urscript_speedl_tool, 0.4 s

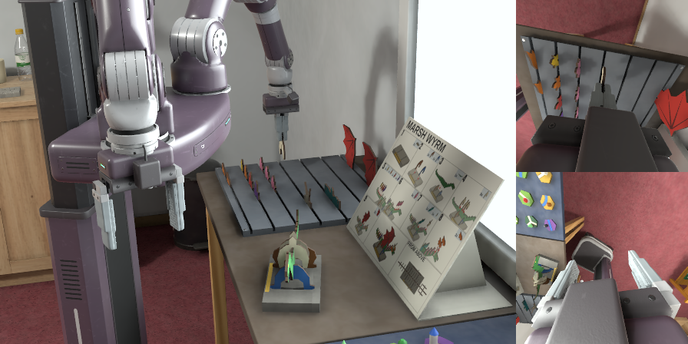R -181 430 933, 0 100 0, -85 0 -53, 94. L 44 622 1952, 0 100 1, 98 -1 18, 4. Base. Camera 719, -1 35 94, 100 4 0

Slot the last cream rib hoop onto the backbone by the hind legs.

speedl(in_tool([0.001, 0.001, 0.000, 0.00, 0.00, 0.00]), a=5) # right
rq_move(0) # right
speedl(in_tool([-0.179, 0.015, -0.118, 0.00, 0.00, 0.54]), a=5) # left
rq_move(255) # left
set_base([0.000, 0.000, 0.000])
